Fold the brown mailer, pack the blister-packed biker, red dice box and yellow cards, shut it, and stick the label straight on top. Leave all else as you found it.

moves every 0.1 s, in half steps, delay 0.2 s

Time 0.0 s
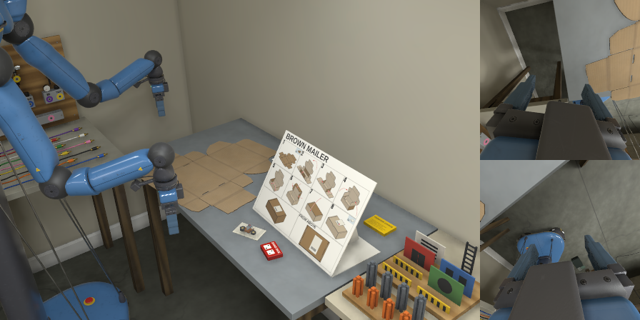C529 R433726556500600500523500403094e355684556 L399717751500600500523500403094e344672695

hold
B500497505
B501491518
B503482534
B505473548
B506467559
B506465565
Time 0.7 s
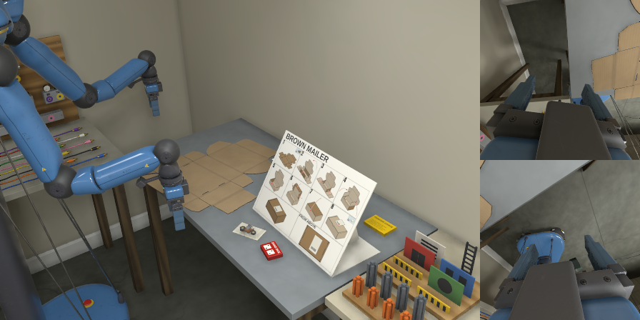C529 R438725562500600500530500405094e359684555 L390717753500600499530499405094e340672694

B506465565
B506468560
B505473552
B504480539
B502489523
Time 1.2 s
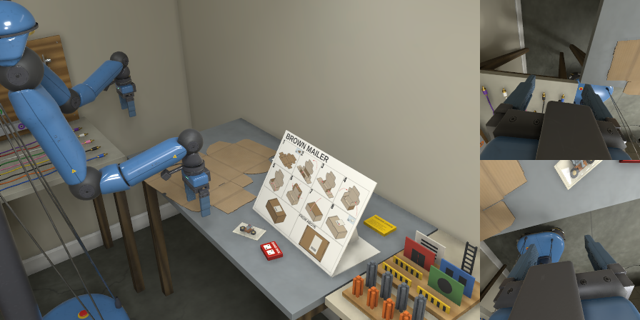C529 R454726579500600500553500415094e380684553 L359717752500600500553500415094e324672682

L499500502
hold
hold
hold
hold
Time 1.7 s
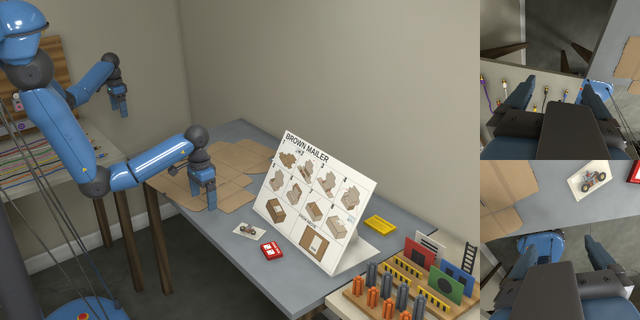C529 R456726583500600500556500417094e383684554 L354717752500600500557500418094e322672680

hold
R523502536504498495460 L540504481504498495460
R544502573509496489460 L580510464509496489460
R551500587511494489460 L595514460511494489460
R551500587511494489500 L595514460511494489500
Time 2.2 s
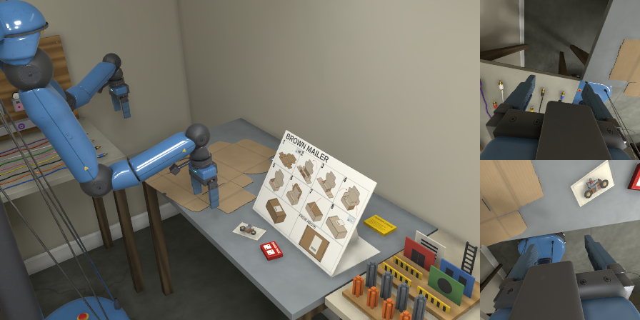C529 R459726588503600502557500418094e385684555 L360717749503600502558500418094e323672679

R553502585511494486500 L593514459511494486500
R550502582511494486460 L593512459511494486460
R548500584513494487460 L592512458511496486460
R548498584511494486460 L592514461510496485460
R551498584511494486460 L592514461510494485460
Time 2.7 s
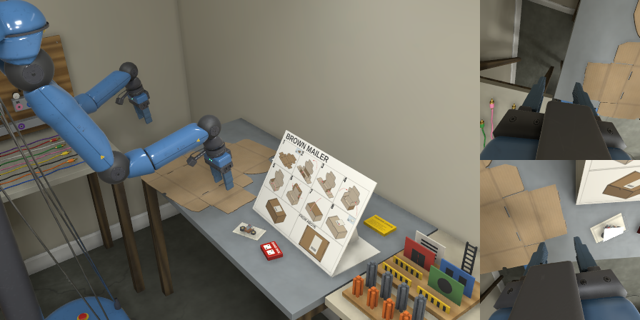C529 R473727612513598512562501422054e395679564 L387721738514598513562502422049e329675669

R551500587511494486460 L592512461511494486500
R551502587511496486471 L592512461510496487500
R551504584510496487500 L592514461508496486500
R548516578509496489500 L584526465507496488500
R542528569507496488500 L572538467506496489500
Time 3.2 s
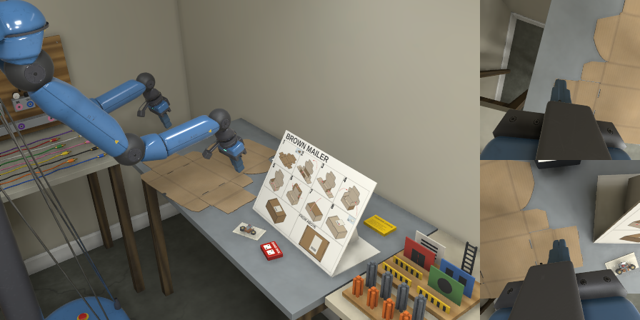C529 R487727636524594523566501425000e406670575 L412725727525594523566501425000e335675663

R525522543 L543528481505498494500
R509506515502498497500 L513510493
R500498500
hold
hold
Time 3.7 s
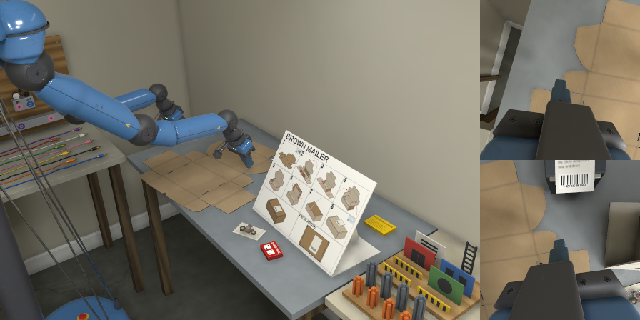C529 R494731648529592528568500427000e414660585 L425732722530591528568500427000e341673661

hold
L499500502
L498500503
hold
hold
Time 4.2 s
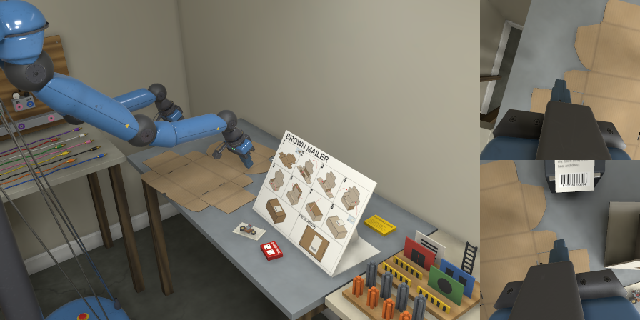C529 R494731648530591528568500427000e414660584 L425731722530591528568500427000e341674661

hold
R500504500 L500502500
R500516500e500516500 L500516500e500516500
R500532500e498536499 L500532500e500534500
R500542500e498544499 L500544500e500544500
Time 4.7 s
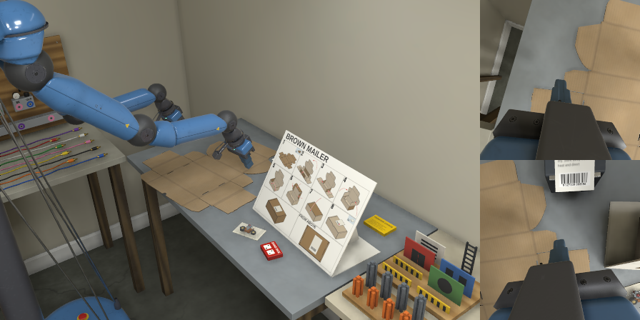C529 R494732648530591528568500427000e414660585 L425732722530591528568500427000e341673661

R500540500e500542500 L502542501e500542500
R500532500e498538499 L500532500e500538500
R500518500e500522500 L498516499e500522500
hold
hold
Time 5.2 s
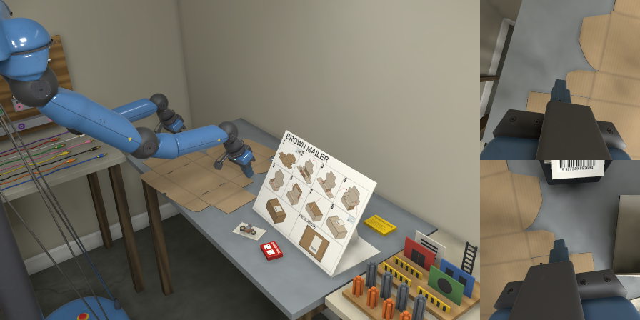C529 R494743648529591528568500427000e414671584 L425743722530591528568500427000e341685661

hold
hold
R497534498500502500500 L502534497
R495562493 L504562495498502499500
R495554496 L504554495
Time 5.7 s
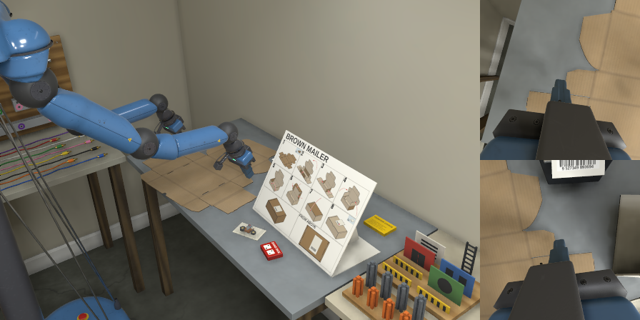C529 R494743648530591528568500427000e414671584 L425743722530591528568500427000e341685661

R499528502 L502528497
R492510507 L506510492
R488500508 L509498489
R490484510 L507482491
R493466509502500501500 L508464493
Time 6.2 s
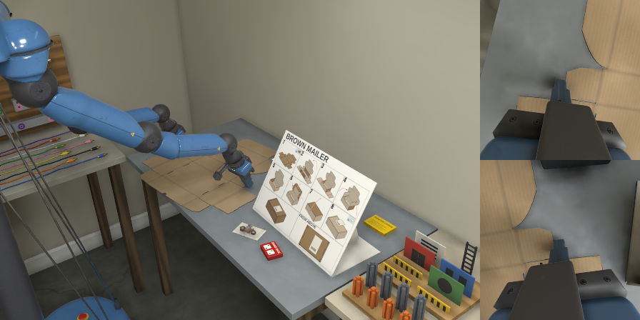C529 R493753648530591527568500426000e417667587 L426753720530591527567499426000e343683662

R489456514506500505500 L513456487495500496500
R486456514509500507500 L512456484492500491500
R493464505 L505464494
R505482494 L492482507
R514526486497500498500 L488524516503500502500
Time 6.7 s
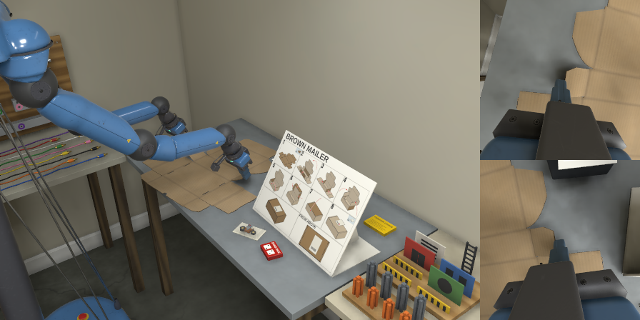C529 R491744650528591530567504426000e413672584 L428744718533591525567496426000e342684661

R515566484494500495500 L485566516505500507500
R505556494495500496500 L495556506505500507500
R493518509 L509520492
R486486514503500502500 L514486483497500495500
R486464512509500507500 L511464483490500490500
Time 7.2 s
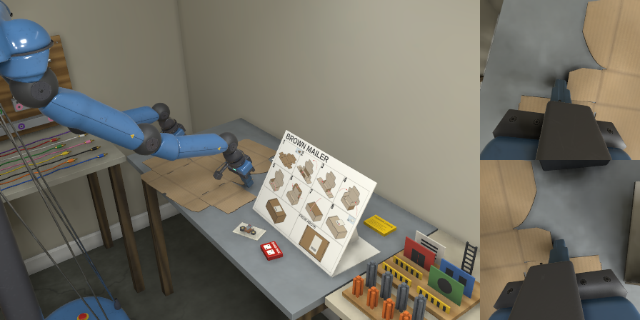C529 R493752648530591528567501426000e416668587 L427752721530592527567500426000e343683661

R477454520513500513500 L517454475487500487500
R471454530514500514500 L525452469484502488500
R454464548514500514500 L544464451484502488500
R439478567511500511500 L561478433487500490500
R444496565509500507500 L557496438491500493500
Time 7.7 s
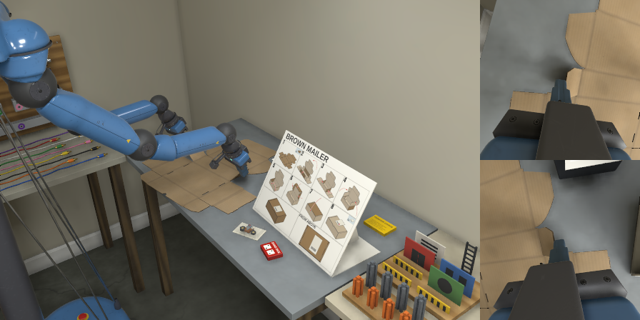C529 R488742653522590536567513426000e413672584 L431742715538590519567487427000e342684661

R456514549506500505500 L543512452
R464532535506500505500 L533532462494500495500
R471544530506498505500 L528546468493500492500
R480544522 L520542478
R489534514502500501500 L510532487
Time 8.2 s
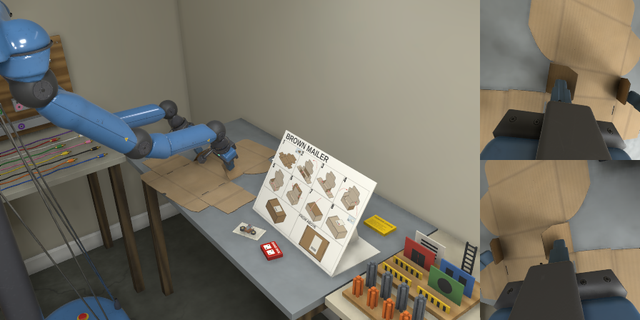C529 R474746668516589543566523428000e409672590 L444747700545589512566476429000e348682658

R495520506 L504520495
hold
R501484493498500499500 L494482501500500503500
R502458484495500496500 L486456504503500505500
R504442462491500493500 L465440508509500507500
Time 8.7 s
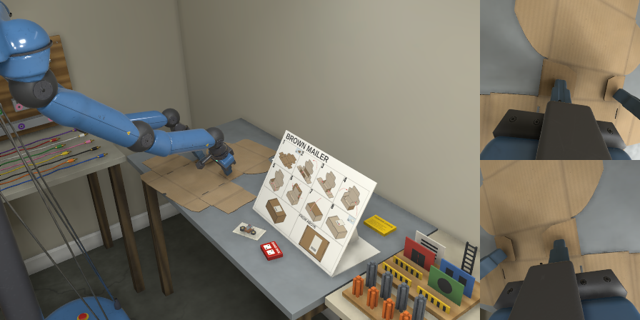C529 R473750669516589543566523428000e409670591 L445750699544589512566477428000e349681658

R504438437487500490500 L437440509511500511500
R500460413485500493500 L415462507509500515500
R497488401484500498500 L403490507503502515500
R497504398484498500500 L398506506500502516500
R495508399484498500500 L399510505500500516500
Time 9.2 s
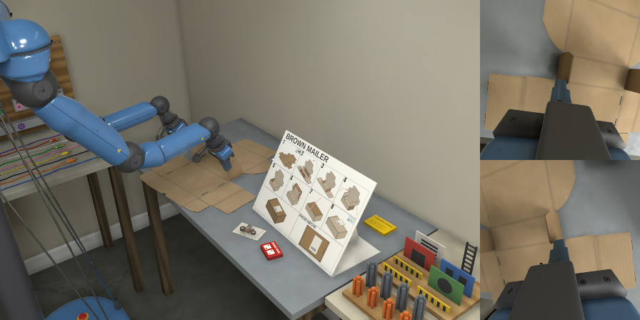C529 R473738651521592533567511426000e401683579 L427738701535592518567489427000e337689653

R482518404483500502500 L405518491500500516500
R463526412485500506500 L408526471498500516500
R452530416485500506500 L411532461496500515500
R448534418486500504500 L414534457496500515500
R443538424489500504500 L419536454496500512500
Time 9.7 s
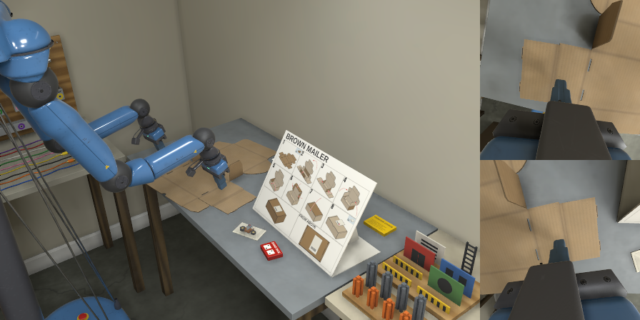C529 R467743628518596521567504426000e394689569 L404743697523596517568496426000e324694648

R442538434492500504500 L427540450497500508500
R459534458 L453536466499500504500
R484528485 L484528485
R498518499 L500518497
hold
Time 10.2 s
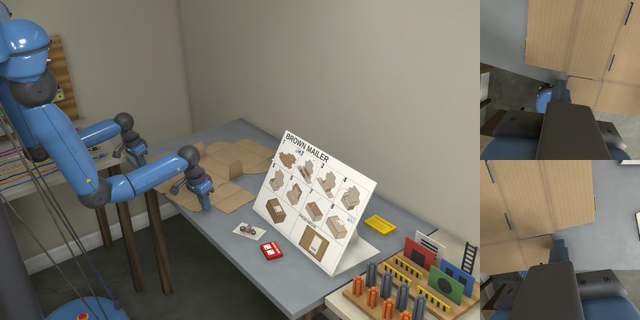C529 R454752611516598514567500426000e380695558 L386753686516598514568500426000e308697638

hold
R496504505 L503500492
R491498508500498500500 L507494485
R490484510 L507478488
R493464509502500501500 L506462492498500499500
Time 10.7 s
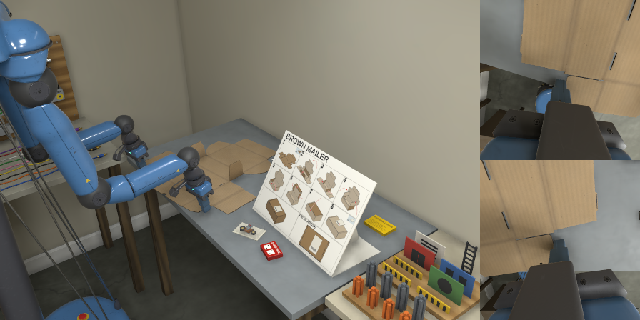C529 R454753612516598514567500426000e380695558 L387754685516598514568500426000e308697638

R487456513506500505500 L510456487494500495500
R486456514509500507500 L512458484491500493500
R495466506 L505466494492500494500
R508484493 L494482508497500498500
R517528485497500498500 L486528517503500502500
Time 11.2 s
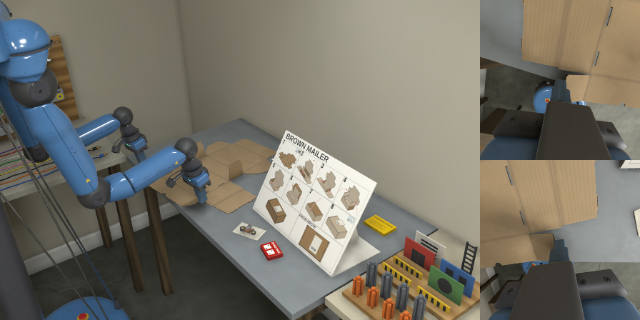C529 R452744614513598517568504426000e380695558 L388744682518598511568495427000e308697638

R515566484492500494500 L486566517508500506500
R501552498 L498554503
R489516511 L510516487
R486482514506500505500 L512482484495500496500
R486462514513500510500 L512462484489500489500
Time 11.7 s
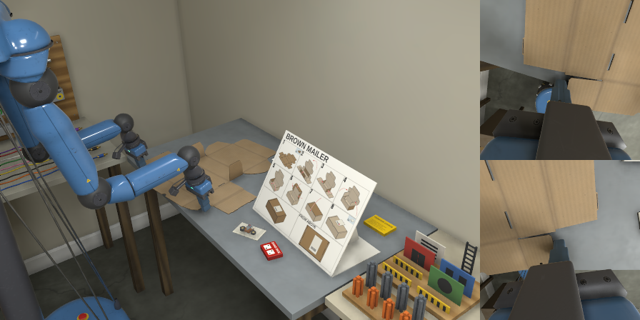C529 R454753612515598514568500426000e380695557 L387753684516598514568499427000e308698638

R479454524514500514500 L520454478486500486500
R468456534514500514500 L530454465484502488500
R451466553513498513500 L548464446486502489500
R438482568511500511500 L561482433487502490500
R446498562509500507500 L556498442491500493500
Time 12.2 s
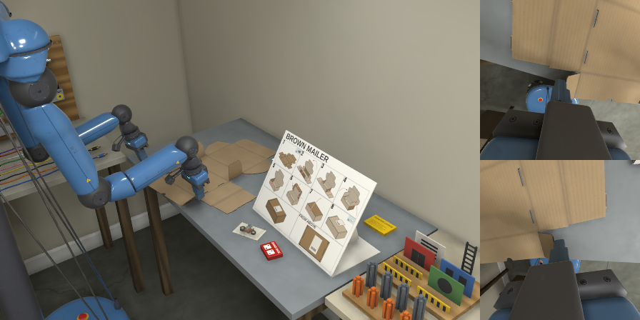C529 R446742620505597525567515427000e380695558 L394742676525597503567485428000e309697638

R458516546506500505500 L542516454494500495500
R467534535506500505500 L533534462495500493500
R472546529506500505500 L526546470495500493500
R481542518 L518542481
R490530510 L510530490
